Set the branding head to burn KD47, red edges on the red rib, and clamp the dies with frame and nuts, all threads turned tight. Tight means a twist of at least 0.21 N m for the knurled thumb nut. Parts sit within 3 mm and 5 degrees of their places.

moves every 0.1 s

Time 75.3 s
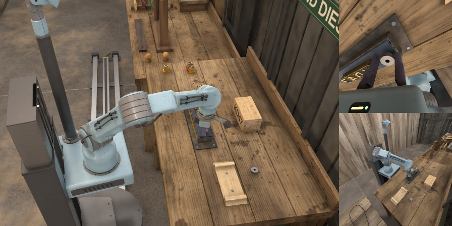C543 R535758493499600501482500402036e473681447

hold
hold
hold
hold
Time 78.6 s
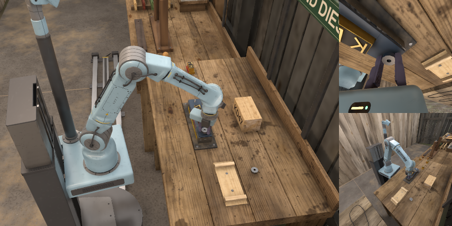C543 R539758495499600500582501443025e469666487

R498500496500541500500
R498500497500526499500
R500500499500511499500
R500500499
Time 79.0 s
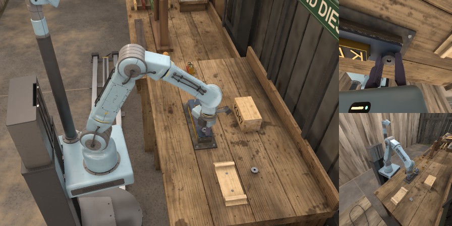C543 R538758494499600500560501420025e468665490

hold
R501500499500499500511
hold
hold
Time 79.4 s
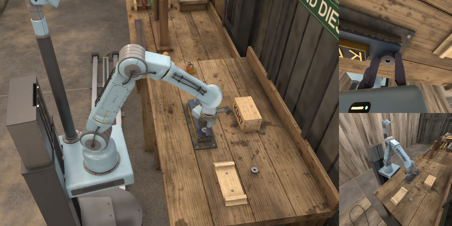C543 R538758494499600500561501421036e468666490

hold
hold
R502500500500489500500
R505500500500475500500
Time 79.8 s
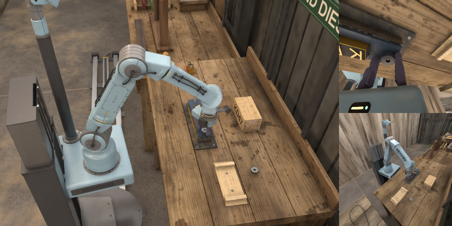C543 R539758494499600500570501428036e468666489

R506500502500461500500
R505500505500451500500
R503500508500445500500e503502489
R501501509500444500500e502502488
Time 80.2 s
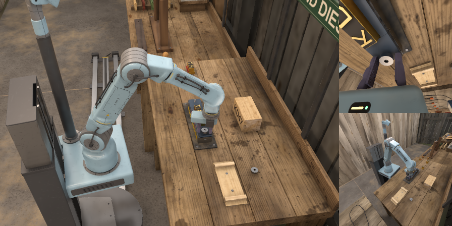C543 R541758496500600501600500494036e470667486

R499500508500445500500e501502490
R497500508500445500500e500501491
R496500508500445500500e499500491
R495500507500445500500e499500491
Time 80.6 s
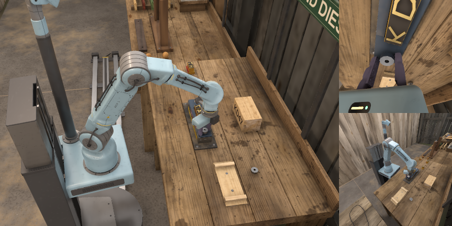C543 R539758500500600501573500569036e470667482

R494500505500445500500e498500490
R492500504500444500500e497500489
R491500502500444500500e496500488
R492500500500445500500e496500488
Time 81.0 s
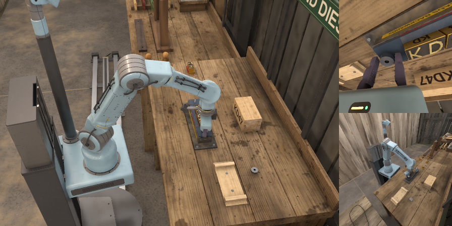C543 R536758501499600501498499600036e469667477

R492500498500445500500e496501487
R492500498500446500500e496501486
R493500496500446500500e496501485
R494500494500446500500e497502484
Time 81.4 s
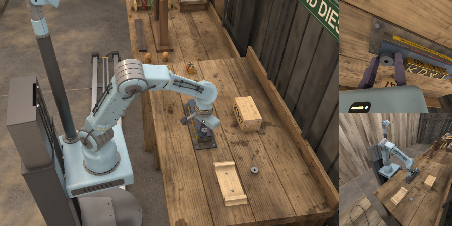C543 R533758500499600501426499567036e467668471

R495500493500447500500e498504483
R497500493500447500500e499505482
R499501492500448500500e501506481
R500500492500447500500e502507480
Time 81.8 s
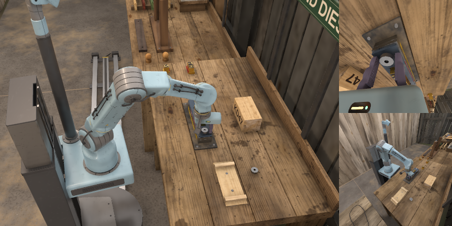C543 R532758496499600500400499495036e467670463

R501500492500447500500e503509479
R503500493500447500500
R505501493501447501500
R506500495500448501500
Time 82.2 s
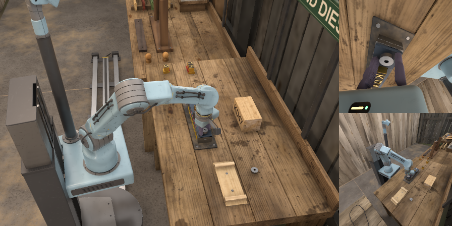C543 R533758493499600501433500426036e469674455

R506500497500450500500e511519476
R506500500500455500500e512521476
R506501501501466500464e510515485
R503500503500482500500e505506495
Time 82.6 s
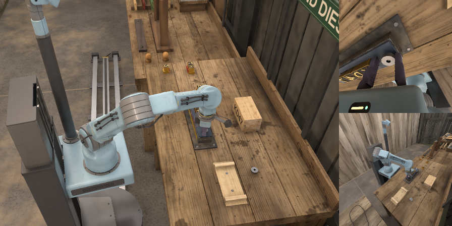C543 R535758494499600501486501401034e473681446

hold
hold
R500500500500500500500
hold
hold
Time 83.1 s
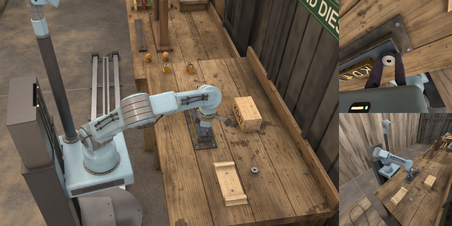C543 R535758494499600500488500401025e474682446

hold
R499500500500515500500
R497500501500531500500
R496500502500542500500e491482521
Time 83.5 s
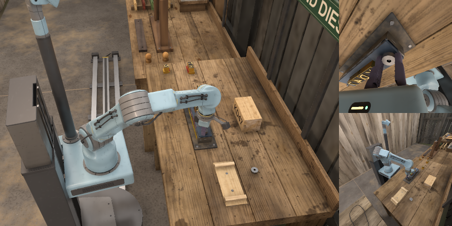C543 R535758494499600501459500409025e473680448

R496500503500549500500e489480525
R496500504500553500500e491484523
R497500504500553500500e493488520
R497500504499553500500e494489519
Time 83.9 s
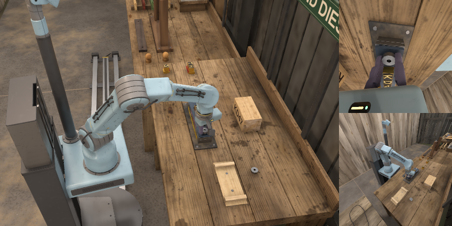C543 R533758496499600501407499464025e469673458

R498500505499552500500e496491519
R499500505499554500500
R501500505499554500500
R502500505499555500500
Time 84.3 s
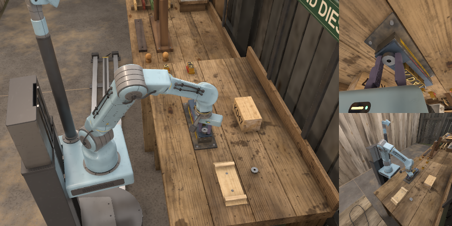C543 R533758498499600501410499543025e468669466

R503500504500556500500
R503500503500555500500
R504500503500555500500e502498513
R505500501500555501500
